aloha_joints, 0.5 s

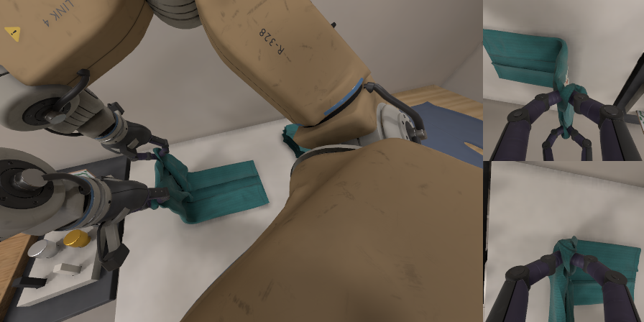R joints 132 -8 -129 88 -73 29 -66, 444 -174 163, 18 -36 -91, -55 -81 21, 2, tips 0 -6 145, 0 13 143. L joints 120 -5 -91 109 -62 2 88, 315 -86 178, 23 -39 -89, 55 81 -22, 1, tips 0 9 146, 0 -8 146. Torso joints 432. Base. Head -54 49. Camera 73 -63 497, 38 -53 -76, -81 -58 0
[2.099, -0.082, -1.593, 1.899, -1.088, 0.033, 1.533, 0.00, 0.000, 0.009, 0.146, 0.000, -0.008, 0.146, 2.300, -0.134, -2.248, 1.528, -1.268, 0.513, -1.150, 0.01, 0.000, -0.006, 0.145, 0.000, 0.013, 0.143, 0.432, 0.000, 0.000, 0.000, -0.949, 0.862]

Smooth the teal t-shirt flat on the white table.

[2.135, -0.107, -1.531, 1.857, -1.094, 0.084, 1.562, 0.00, 0.000, -0.002, 0.140, 0.000, 0.009, 0.138, 2.372, -0.105, -2.248, 1.580, -1.303, 0.568, -1.190, 0.00, 0.000, 0.017, 0.130, 0.000, -0.016, 0.128, 0.432, 0.000, 0.000, 0.000, -0.948, 0.862]
